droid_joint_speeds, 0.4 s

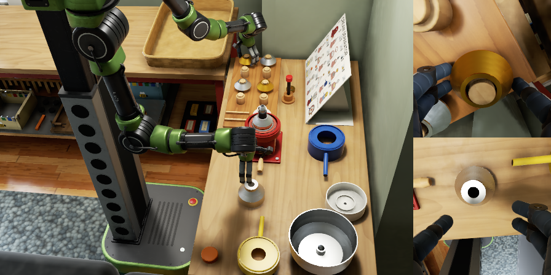R joints 6 0 103 41 -103 93, 473 -187 913, 0 0 -100, 0 -100 0, 71, tips 0 -45 145, 12 44 146, -12 44 146. L joints 45 21 53 -39 -80 -75, 386 608 779, 1 -1 -100, -77 64 -1, 71, tips 0 44 146, 12 -44 147, -12 -44 147. Torso joints 735. Base. Camera 614 -1252 2190, -17 68 -72, 98 16 -9

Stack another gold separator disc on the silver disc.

[0.00, 0.00, 0.00, 0.00, 0.00, 0.00, 0.43, 0.000, 0.000, 0.000, 0.000, 0.000, 0.000, 0.000, 0.000, 0.000, -0.06, -0.19, 0.53, 0.02, -0.24, -0.26, 0.56, 0.000, 0.000, 0.000, 0.000, 0.000, 0.000, 0.000, 0.003, 0.000, 0.000, 0.000, 0.000, 0.000]
